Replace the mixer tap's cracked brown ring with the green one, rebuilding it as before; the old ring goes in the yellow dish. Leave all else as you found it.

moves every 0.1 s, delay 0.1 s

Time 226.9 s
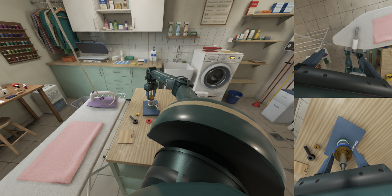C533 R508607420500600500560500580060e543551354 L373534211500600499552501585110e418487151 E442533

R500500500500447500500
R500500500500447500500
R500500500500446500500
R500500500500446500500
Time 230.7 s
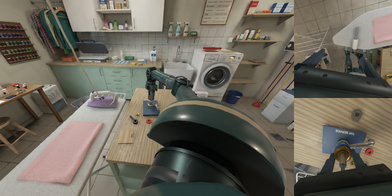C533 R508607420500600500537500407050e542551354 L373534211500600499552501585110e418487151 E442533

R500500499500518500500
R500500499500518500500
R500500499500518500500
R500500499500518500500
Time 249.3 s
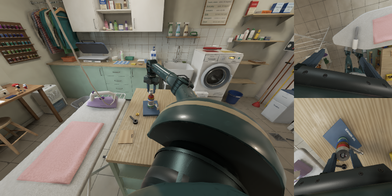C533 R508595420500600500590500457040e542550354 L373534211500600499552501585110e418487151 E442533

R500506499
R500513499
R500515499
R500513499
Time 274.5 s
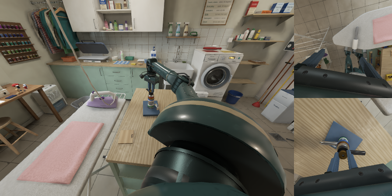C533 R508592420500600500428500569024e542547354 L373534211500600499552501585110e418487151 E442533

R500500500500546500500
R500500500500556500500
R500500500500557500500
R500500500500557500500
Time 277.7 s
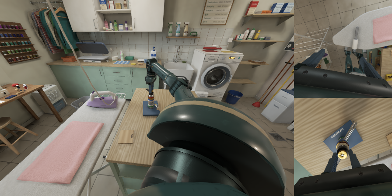C533 R508593420500600500484500401035e541551354 L373534211500600499552501585110e418487151 E442533

R500500500500446500500
R500500500500446500500
R500500500500446500500
R500500500500446500500
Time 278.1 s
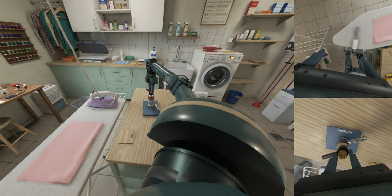C533 R508593420500600500558500419035e542550354 L373534211500600499552501585110e418487151 E442533

R500500500500447500500
R500499500500447500500
R500499500500447500500
R500500500500446500500
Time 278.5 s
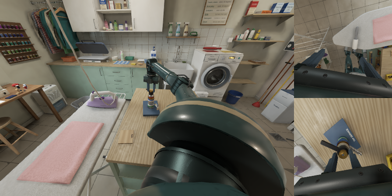C533 R508592420500600500599500483035e542549354 L373534211500600499552501585110e418487151 E442533

R500501500500446500500
R500500501500447500500
R500500501500447500500
R500500500500446500500
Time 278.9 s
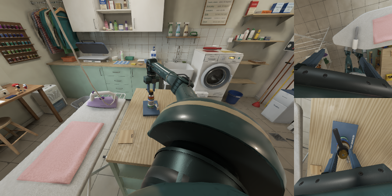C533 R508592420500600500581500558035e542548354 L373534211500600499552501585110e418487151 E442533

R500500500500446500500
R500500500500446500500
R500500500500447500500
R500500500500447500500
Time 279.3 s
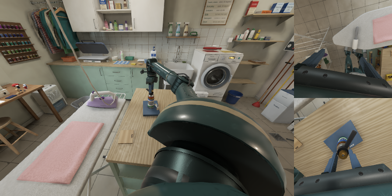C533 R508593420500600500516500599035e542548354 L373534211500600499552501585110e418487151 E442533

R500500500500446500500
R500500500500446500500
R500500500500450500500
R500500500500468500500
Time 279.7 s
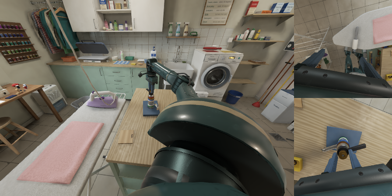C533 R508593420500600500442500582035e542547354 L373534211500600499552501585110e418487151 E442533

hold
hold
R500500500500500500481
hold
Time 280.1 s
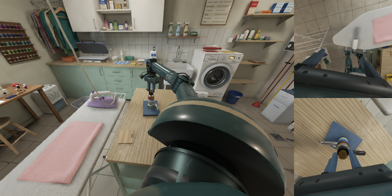C533 R508593420500600500428500569034e543547354 L373534211500600499552501585110e418487151 E442533

hold
R500500500
hold
hold
R500500500500523500490
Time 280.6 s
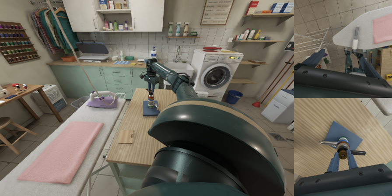C533 R508593420500600500428500569024e543547354 L373534211500600499552501585110e418487151 E442533

R500500500500547500500
R500500500500556500500
R500500500500556500500
R500500500500557500500
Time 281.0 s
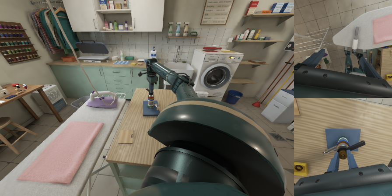C533 R508593420500600500483500598024e542547354 L373534211500600499552501585110e418487151 E442533

R500500499500557500500
R500500499500557500500
R500500499500557500500
R500500499500557500500e498505500
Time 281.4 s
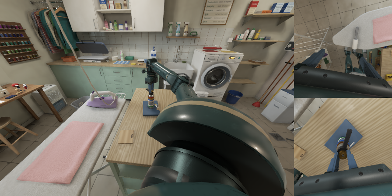C533 R508593420500600500569500572024e542548354 L373534211500600499552501585110e418487151 E442533

R500500499500557500500
R500500499500557500500
R500500499500557500500
R500500499500557500500
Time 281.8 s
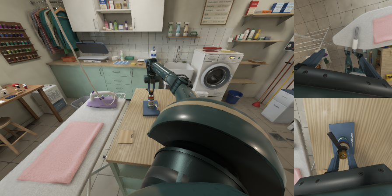C533 R508593421500600500600500507024e541549354 L373534211500600499552501585110e418487151 E442533

R499500499500557500500
R499500499500556500500
R499500499500557500500
R499500499500557500500
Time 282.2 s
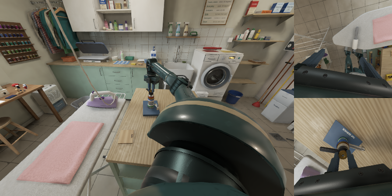C533 R508593421500600500565500424024e541550354 L373534211500600499552501585110e418487151 E442533

R499500499500557500500
R499500499500556500500
R499500499500556500500
R499500499500557500500
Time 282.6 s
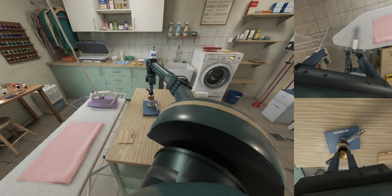C533 R508593420500600500488500401024e541551354 L373534211500600499552501585110e418487151 E442533

R499500499500555500500
R499500499500541500500
R499500500500525500511
R499500500500512500500
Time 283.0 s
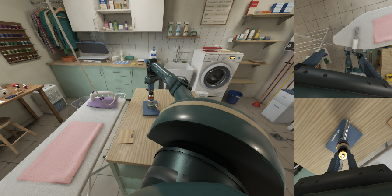C533 R508593420500600500436500423024e540551354 L373534211500600499552501585110e418487151 E442533

hold
R500500500
R500500500500496500500
R500500500500478500500
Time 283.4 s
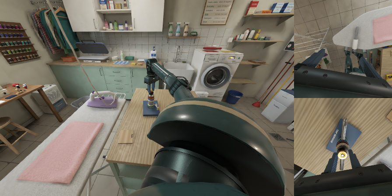C533 R508593420500600500432500427035e540552354 L373534211500600499552501585110e418487151 E442533

R500500500500458500500
R500500500500449500500
R501500500500447500500
R500499500500447500500
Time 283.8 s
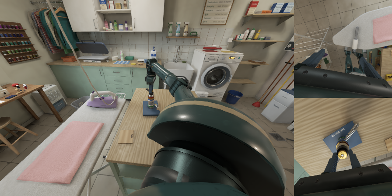C533 R508593420500600500493500400035e541551354 L373534211500600499552501585110e418487151 E442533

R500500500500446500500
R500500500500446500500
R500500500500446500500
R500500500500447501500
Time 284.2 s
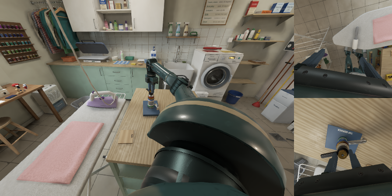C533 R508593420500600500566500425035e541550354 L373534211500600499552501585110e418487151 E442533

R500500500500447501500
R500500500500447500500
R500500500500446500500
R500500500500446500500
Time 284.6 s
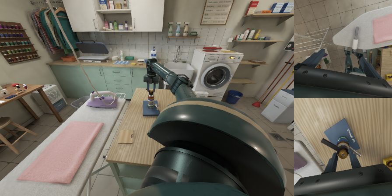C533 R508593420500600500599500483035e542549354 L373534211500600499552501585110e418487151 E442533

R500500501500447500500
R500500501500447500500
R500500500500446500500
R500500500500446500500
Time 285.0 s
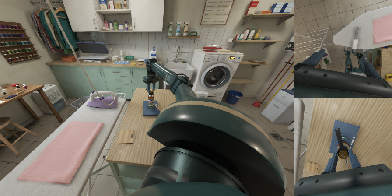C533 R508593420500600500575500566035e542548354 L373534211500600499552501585110e418487151 E442533

R500500500500447501500
R500500500500447501500
R500500500500446500500
R500500500500446500500
